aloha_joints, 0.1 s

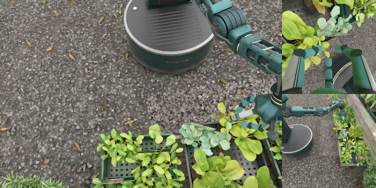R joints -18 72 40 -9 -89 152, 676 108 410, -9 -47 -88, -78 -51 36, 40, tips 0 -29 153, 24 14 153, -24 14 153. Torso joints 6. Camera 875 -201 1143, -42 -2 -91, 12 99 -8
[-0.311, 1.260, 0.706, -0.165, -1.550, 2.661, 0.27, 0.000, -0.029, 0.153, 0.024, 0.014, 0.153, -0.024, 0.014, 0.153, 0.006]

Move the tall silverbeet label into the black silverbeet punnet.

[-0.323, 1.212, 0.937, -0.173, -1.735, 2.641, 0.34, 0.000, -0.033, 0.153, 0.029, 0.016, 0.153, -0.029, 0.016, 0.153, 0.006]
